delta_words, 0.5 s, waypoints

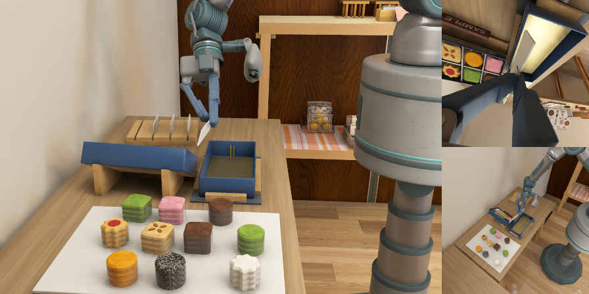R -24 294 943, 4 79 -61, 99 -9 -5, 0. Base. Camera 416, 0 35 94, 100 0 0

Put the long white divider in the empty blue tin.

R right 38 down 20 near 2 tipaway 8 ccw 3 tipright 13 close 1
